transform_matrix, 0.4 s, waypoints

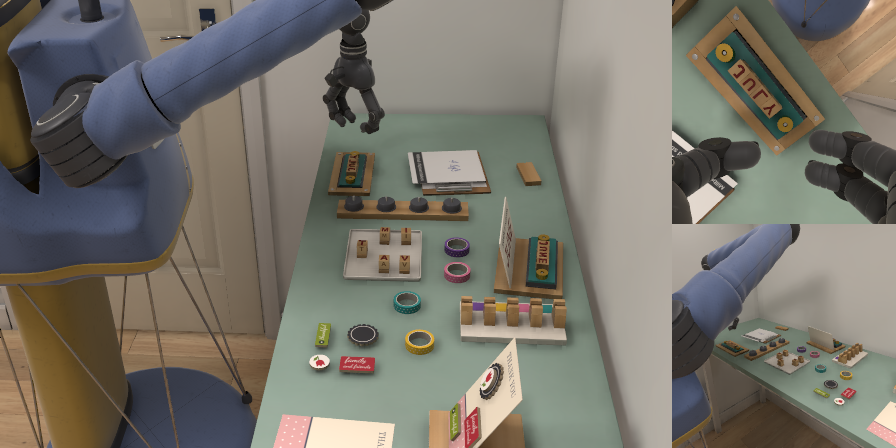R 533 283 94, 0 0 -100, -69 73 0, 40, tips 0 -32 158, 15 31 160, -15 30 160. Base. Camera 575 -1553 985, -5 84 -53, 100 3 -4
matrix: -0.728 -0.686 0.004 0.533 -0.686 0.728 -0.001 0.283 -0.002 -0.003 -1.000 0.094; gripper: 0.040; thumb: 0.000 -0.032 0.158; index: 0.015 0.031 0.160; middle: -0.015 0.030 0.160
base: 0.000 0.000 0.000

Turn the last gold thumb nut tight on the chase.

matrix: -0.728 -0.685 -0.001 0.533 -0.685 0.728 -0.001 0.283 0.002 0.000 -1.000 0.147; thumb: 0.000 -0.033 0.159
